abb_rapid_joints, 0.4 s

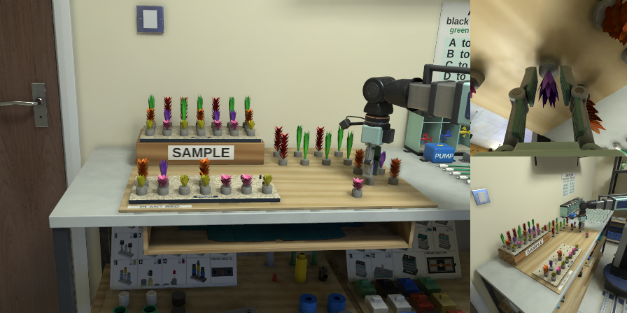R joints 61 89 44 44 0 -89 -16, 318 -478 47, 0 0 -100, -70 -71 0, 30. Torso joints 658. Base. Camera 836 690 445, -11 -95 -29, -99 11 3
MoveAbsJ [60.7,88.6,43.8,44.5,0.0,-88.5,-15.9], vmax, fine, tool0;
g_MoveTo 29.5;
Set_torso [658.3];
Set_base [0.0,0.0,0.0];

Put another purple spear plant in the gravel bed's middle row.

MoveAbsJ [60.3,89.8,44.5,45.1,0.0,-89.8,-15.5], vmax, fine, tool0;
g_MoveTo 19.7;
Set_base [-0.2,0.0,0.0];
